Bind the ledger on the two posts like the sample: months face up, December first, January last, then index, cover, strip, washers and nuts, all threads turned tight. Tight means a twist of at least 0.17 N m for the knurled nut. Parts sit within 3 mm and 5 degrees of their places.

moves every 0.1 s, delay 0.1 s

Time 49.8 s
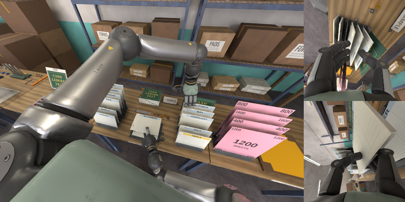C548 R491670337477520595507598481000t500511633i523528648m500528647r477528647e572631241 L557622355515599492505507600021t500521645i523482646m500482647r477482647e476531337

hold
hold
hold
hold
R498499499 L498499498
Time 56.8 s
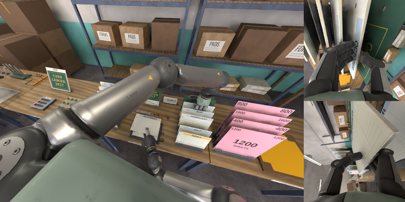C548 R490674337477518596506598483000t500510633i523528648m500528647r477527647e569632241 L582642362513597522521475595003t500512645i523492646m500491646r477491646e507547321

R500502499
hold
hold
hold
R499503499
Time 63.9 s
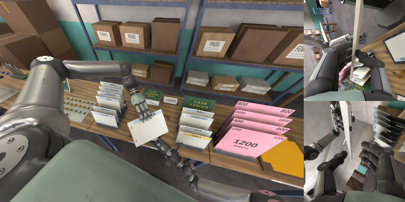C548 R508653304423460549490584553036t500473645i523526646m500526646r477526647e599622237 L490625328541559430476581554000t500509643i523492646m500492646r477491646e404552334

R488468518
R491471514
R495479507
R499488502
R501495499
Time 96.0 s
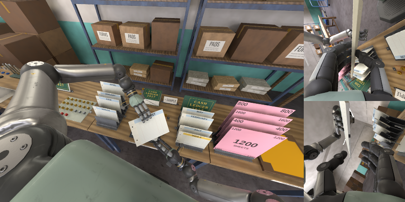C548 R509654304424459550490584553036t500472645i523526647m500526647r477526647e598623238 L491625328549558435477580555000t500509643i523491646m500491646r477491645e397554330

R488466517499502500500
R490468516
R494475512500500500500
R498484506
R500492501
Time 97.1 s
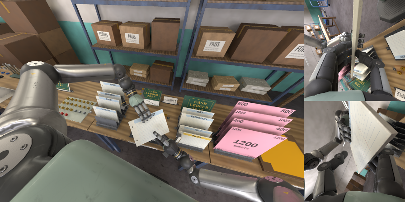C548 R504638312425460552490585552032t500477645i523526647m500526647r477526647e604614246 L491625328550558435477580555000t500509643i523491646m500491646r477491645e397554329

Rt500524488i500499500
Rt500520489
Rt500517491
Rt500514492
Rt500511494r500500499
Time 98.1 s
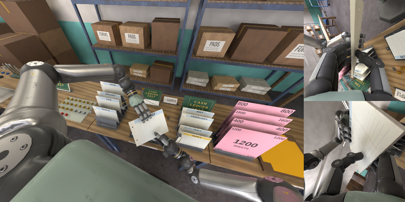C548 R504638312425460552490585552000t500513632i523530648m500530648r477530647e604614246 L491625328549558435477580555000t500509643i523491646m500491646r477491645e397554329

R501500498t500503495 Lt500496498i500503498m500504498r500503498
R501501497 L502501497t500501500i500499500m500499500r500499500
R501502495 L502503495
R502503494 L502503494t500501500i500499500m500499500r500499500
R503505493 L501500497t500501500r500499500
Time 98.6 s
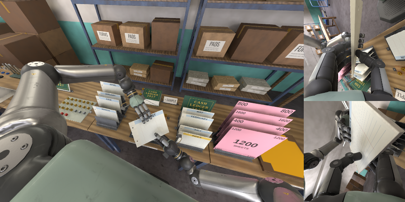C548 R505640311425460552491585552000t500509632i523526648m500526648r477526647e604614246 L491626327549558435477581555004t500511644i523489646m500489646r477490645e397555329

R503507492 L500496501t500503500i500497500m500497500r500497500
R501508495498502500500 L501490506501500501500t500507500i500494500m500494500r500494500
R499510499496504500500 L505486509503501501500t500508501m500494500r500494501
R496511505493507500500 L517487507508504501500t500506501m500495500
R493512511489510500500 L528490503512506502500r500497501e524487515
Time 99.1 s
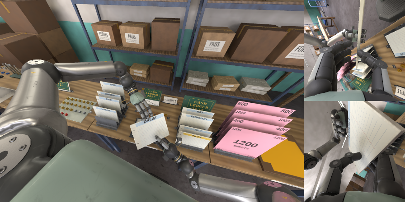C548 R505645310427462557493587549000t500508632i523525647m500525648r477525647e603617243 L493623330548561437477578558015t500517644i523484646m500484646r477484646e398553330

R490512516487512499500e489507500 L538492500515508503500i500499500e534485519
R490513517487513499500e488510502 L544495498516509503500i500499500e540486520
R489512516487513499500 L545497497516508504500t500501500
R489511517486513499500 L545495497517508503500
R488511517486513499500 L545495497517509503500
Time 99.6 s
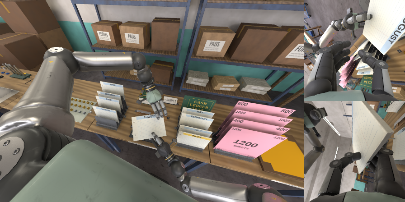C548 R500652320442480579503596527000t500508633i523526647m500525648r477525647e597621242 L514620331536579450484558580019t500519645i523482646m500482646r477482646e416546339

R488512517486513499500 L544495497517509503500
R489512517487513499500 L543497497517508503500
R489512518487513499500 L544500497517508503500
R489512517486513499500 L542508497516508502500e555486499
R489511517487513499500 L539516497515508502500
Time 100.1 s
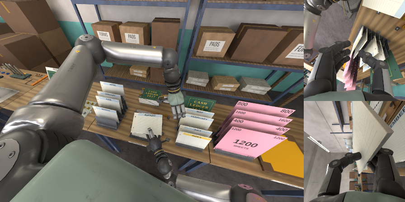C548 R494660331464502593507600500000t500509633i523526647m500525648r477525647e585628242 L538620330524593472497530595020t500520645i523482646m500482646r477482646e444538344

R490513514489511499500 L532519498512506502500
R492514511491508500500 L523518498509504502500
R495513506495504500500 L512511499505502500500
R498511502498502500500
R500507499 L499499499501500500500
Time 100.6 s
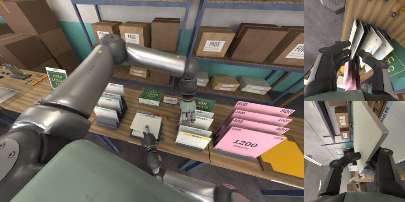C548 R490668337478518596507598483000t500507633i523525647m500525648r477525647e571631242 L551629330520597486505514599020t500520645i523482646m500482646r477482646e465537342

R499502499
R500500499
hold
hold
hold
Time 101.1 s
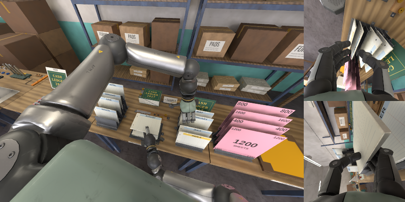C548 R490670338479518596507598483000t500508633i523525647m500525648r477525647e570632242 L551629330520597486505513599020t500520645i523482646m500482646r477482646e465537342

hold
hold
R499499498 L499500498
hold
R499499499
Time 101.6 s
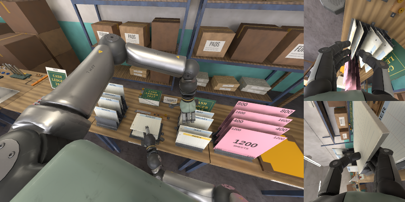C548 R490670337479518596507598483000t500507633i523525647m500525648r477525647e570632242 L550629330520597486505513599020t500520645i523482646m500482646r477482646e465537342

hold
hold
hold
R500500498501500500500 L506504498502501500500
R500502498503500501500 L513511498505503501500
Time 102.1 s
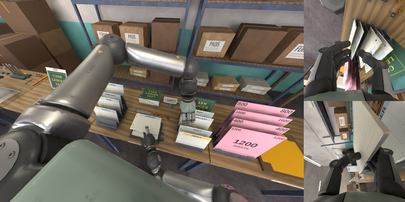C548 R490670338479518596507598483000t500508633i523525647m500525648r477525647e570632242 L551629330520597487505513599020t500520645i523482646m500482646r477482646e465537342

R501504498504499501500 L524521497509505502500
R501505497504499501500 L534529497513506502500
R501504497 L538532497514507502500
R501503498501500501500 L536530497514507502500
L528527497511506502500
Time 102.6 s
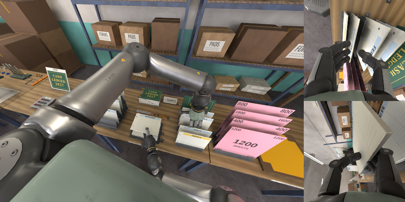C548 R490672337477513597505599488000t500508633i523525647m500525648r477525647e568633241 L566643330515599504515494599020t500520645i523482646m500482646r477482646e484541336

L520521498508504501500
L511514499505502500500
L504508500503501500500
L501503500
hold
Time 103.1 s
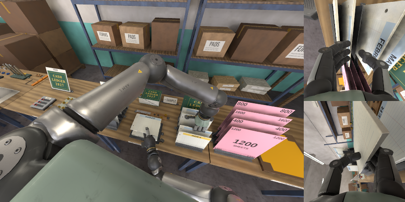C548 R490673337477513597505599488000t500507633i523525647m500525648r477525647e567633241 L574652330514598514521484596020t500520645i523482646m500482646r477482646e498547329

hold
hold
R499500500 L498505497
R499501500500499500500 L498511496
R499501500 L498516495
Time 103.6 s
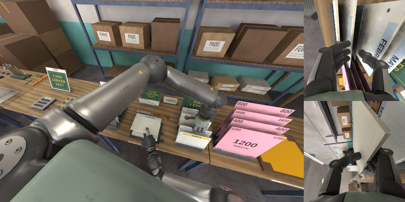C548 R490673337477513596505599488000t500508633i523525647m500525648r477525647e567633241 L574654329514598514521484596020t500520645i523482646m500482646r477482646e498548328

R499502500 L498519495e504511497
R499503499 L498519495e505510497
R499504499 L499516496
R500504499 L499509497
R500503499 L499504498
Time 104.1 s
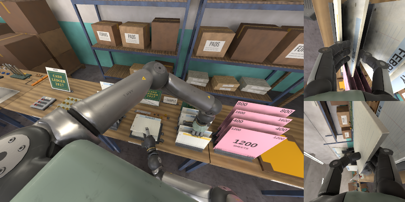C548 R490675338476513596505599488000t500507633i523525647m500525648r477525647e567633241 L574663327514598514521484596020t500520645i523483646m500482646r477482646e500553327

Li500498501
hold
Li500496502
Li500495502
R499500499 Lt500499500i500498501m500501500r500501500
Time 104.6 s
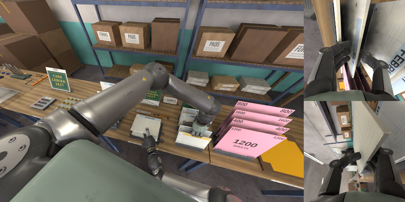C548 R490676338477513596505599487000t500508633i523525647m500525648r477525647e566633241 L574664327514598513521484596020t500520645i523485646m500482646r477482646e500554327

R499504499 Lt500496500i500502501m500504500r500505500
R499508499 Li500503501
R500513499 Lt500496500i500503501m500504500r500505500
R499516499 Lt500496500i500503500m500504500r500505500
R499515499 Lt500496500i500504500m500504500r500505500
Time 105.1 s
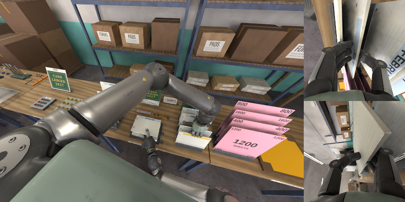C548 R490681337477513596505599487000t500507633i523525647m500525648r477525647e564634240 L574664327514598513521484596012t500516645i523489646m500486646r477487646e500554327

R500511499 L499499499t500496500i500504500m500504500r500505500
R500505499499500500500 Lt500496500i500499500m500504500r500505500
Rt500506495i500500499m500499499r500499500 Lt500501500m500504500r500500499
Ri500500498m500499498r500499499 Lm500505500
Rt500507494i500502498m500500498r500498498 Lt500495498i500502499m500501499r500504498
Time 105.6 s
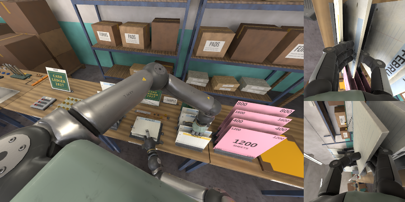C548 R490684338477515596505599486001t500508633i523525648m500526648r477526647e562634240 L573664327514598514521484596006t500514645i523490646m500491647r477490647e500554327

Rt500508494i500503498m500498498r500495498 Lt500485494i500507498m500506497r500509497
R500503498t500508493m500495498r500492497 Lt500476488i500512496m500510495r500514496
Rt500509492i500501498m500492498r500489497 Lt500474486i500513495m500513494r500514494
Lr500514494
L499499500
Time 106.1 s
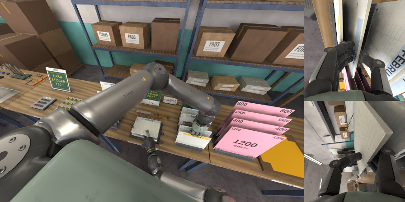C548 R490684338477515596506599486000t500510632i523527647m500527646r477527646e562634240 L574664327514598513521484596002t500512645i523492646m500492646r477492646e500554327

Rt500505494i500496500m500496500r500496500 L499499501
Ri500495500m500494501r500495501
Ri500493500m500492501r500493501
Ri500492499m500491500r500491500
Ri500492498m500490499r500489499
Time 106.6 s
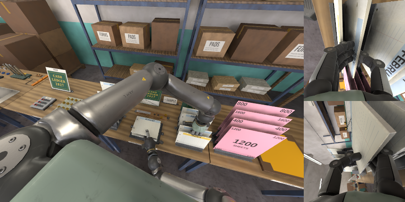C548 R490684338476515596506599486000t500508632i523525648m500526648r477526648e562634240 L573664327514598513521484596002t500512645i523492646m500492646r477492646e500554328

Rt500504496i500496498m500496499r500495499 L499497500
R500502499t500501500i500501500m500501500r500502500 L499493501500500500500
R500503499t500501500i500502500m500502500 L499485500499500500500
Rt500500499m500502500r500503500 L498476498
R500503497t500500499i500503499m500502499r500501499 L495467495
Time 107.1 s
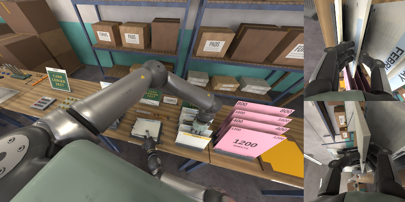C548 R490684338477515596505599486003t500506633i523525648m500527648r477529649e561634240 L573660327514598512521485597002t500512644i523492646m500492646r477492646e499553328

R500503494t500499499i500503499r500501499 L492461494501499500500
R499504486t500489506i500506498m500504498r500503498 L486457494503500500500t500477487r500515493
R498504475t500477509i500511498m500508498r500507498e501504491 L478456497504500499500
R497504466t500468510i500516497m500513498r500511498e502505487 L474458500505500499500
R497503463t500474507i500518498m500516499r500510499e502505483 L472462502504500499500
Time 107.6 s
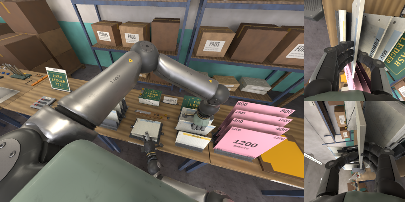C548 R489684331476515596505599486018t500494639i523527646m500529646r477532646e562635237 L566638326515597516521481596000t500510643i523492646m500492646r477492646e492539332

R497502467t500485503i500518499m500508500r500503500e501505484 L477472502503500500500t500480489i500514493m500513494
R498499476t500494501i500507500m500500501r500499501 L486482502502499500500
R499499484i500498501m500495501r500496501 L494491500
Ri500493501m500494500
Ri500491501m500495500r500496500
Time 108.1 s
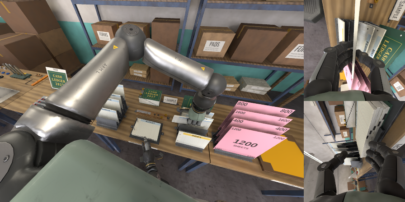C548 R488685318476514596505599486047t500473645i523542646m500537646r477536647e564637231 L558627327516597520520477595000t500510643i523491646m500492646r477492646e483529335

Ri500493501m500496500r500497500
Ri500495501m500496501r500497500 Lt500480490i500515493r500516492
Ri500496500m500497500r500497500
Ri500496500m500497500r500497500
R499500499i500496500m500497500r500496500 L499499498
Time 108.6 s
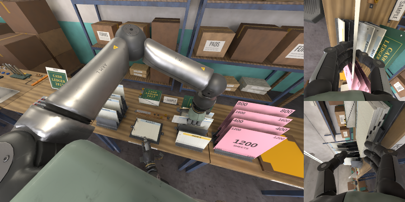C548 R488685318476514596505599487042t500473645i523533647m500532647r477532647e564637230 L558627327516597520520477595000t500510643i523492646m500492646r477492646e483529335

Rm500497500r500496500
R500500499i500497500m500496500r500496500
R500500499i500497500r500497500
Ri500497500m500497500r500497500
Ri500497500 L499499499
R502497498502499500500 L495497501498499500500
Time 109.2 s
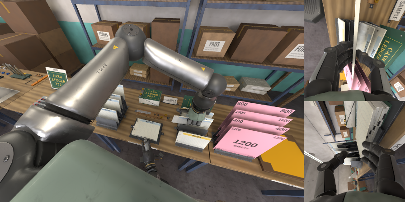C548 R488685318476514596505599487037t500473645i523528647m500527647r477526647e564637230 L558627327516597520520477595000t500510643i523492646m500492646r477492646e483529335

R504495496504497500500 L490493504495498499500t500481491i500515492e484497506
R507491494507494500500 L482489508490496498500e470497511
R510487493509491500500 L475485512486494498500
R512486492510490500500 L470483515484492498500
R512486491511489500500 L470482515483492498500
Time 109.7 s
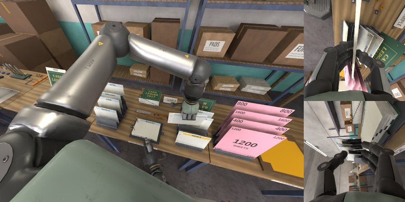C548 R492681316466504594506600498036t500473645i523526647m500526647r477526647e570635231 L549622331517598505512493599000t500510644i523492646m500492646r477492646e470528339

R512485490512489500500 L470482514483492498500
R514484491512489501500 L470482514483492498500
R513484491511489501500 L470482514483492498500
R513484491511489500500 L470483514483492498500t500481491r500517491
R513484491512489500500 L469487511483492498500
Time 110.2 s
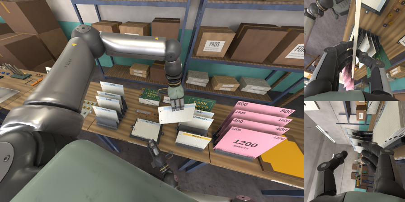C548 R498672311448485584503598519036t500473645i523526647m500526647r477525647e583631234 L533613339522595477498524597000t500510644i523492646m500492646r477492646e446531343

R513485491512489501500e516493501 L467493506483492498500
R513485492511489501500e514494500 L465503497483492499500e467513498
R513484491512489500500 L463510489483492499500
R513484491512489500500 L462516484483493498500
R512485492511489501500e509494503 L463517482483493498500
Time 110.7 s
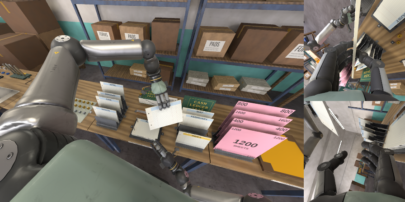C548 R505664306432469567497592540036t500473645i523526647m500526647r477525647e592627235 L514614339530582452485554583000t500510644i523492646m500492646r477493646e426538342

R512485493511490501500e509496499 L461519482483492498500
R510487493509492500500e507496500 L462518482483492498500
R507491495506494500500e504497501 L465516483484493498500
R504494496504497501500e500499501 L470514485486494499500
R501497498502499501500 L480510489491496499500
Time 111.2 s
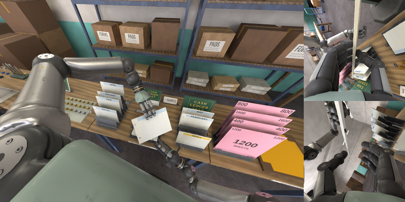C548 R510657303424460550489585552036t500473645i523526647m500526647r477525647e597624236 L495623330541563435477577560000t500510644i523492646m500492646r477493646e406550335

R500499499 L491504494496498499500
L497501497498499500500t500482492i500516492r500518491
R501500498500500500500
hold
hold
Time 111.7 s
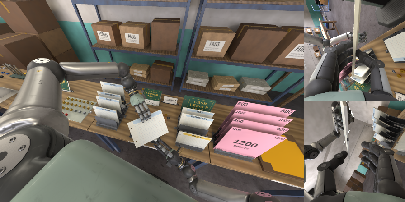C548 R510657303423459549489584553036t500473645i523526647m500526647r477525647e596624236 L490625328544559432476581554000t500510644i523492646m500492646r477493646e401553332

hold
hold
R501499499 L502499498
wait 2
R501499498
hold
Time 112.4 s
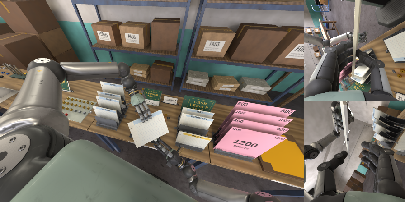C548 R510657303423459549489584553036t500473645i523526647m500526647r477525647e596624236 L491625328544559432476581554000t500510644i523492646m500493646r477493646e401553333

hold
R497490502499499499500
R493481506497499499500
R490472513497499499500
R488468517497499499500
R490469516
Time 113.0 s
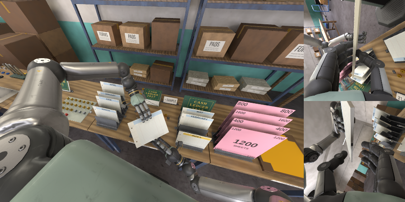C548 R507650306423461550489586550036t500473645i523526647m500526647r477525647e601619241 L491625328544559432476581554000t500510644i523492646m500493646r477493646e401553333

R494476510 L500498498
R497485504
R499492500
R501497499
hold
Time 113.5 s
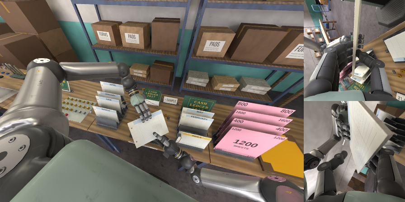C548 R504639311422462550490587549036t500473645i523526647m500526647r477525647e606612247 L491625328544559432476581554000t500510644i523492646m500493646r477493646e401553332

hold
hold
R500499498t500515499i500499500m500498500r500499500 Lt500483492i500516491r500518490
Rt500524492
Rt500525490m500499500
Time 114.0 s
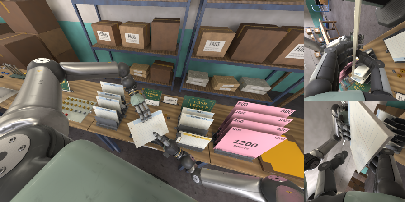C548 R504639311422462550490587549030t500478645i523526647m500525647r477525647e606612247 L491625328544559432476581554000t500510644i523492646m500493646r477493646e401553332

Rt500524488i500499500
Rt500520489
Rt500517491
Rt500513493
Rt500513493
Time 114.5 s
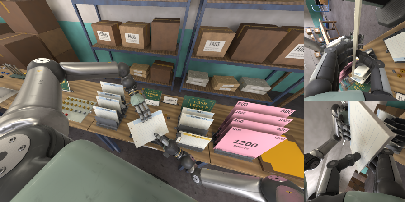C548 R504639311422462550490587549000t500508632i523525647m500525647r477526647e606612247 L491625328544559432476581554000t500511644i523493646m500493646r477493646e401553332

Rt500513494m500498500r500497499
Rt500512495i500497500m500496500r500495499
Rt500513490i500494499m500492499r500491498
Ri500489497m500487497r500486496
Rt500507493i500486496m500485496 L501499498t500487495i500513494m500508497r500513493
R501500498 L501500497t500495498i500504498m500503499r500504498
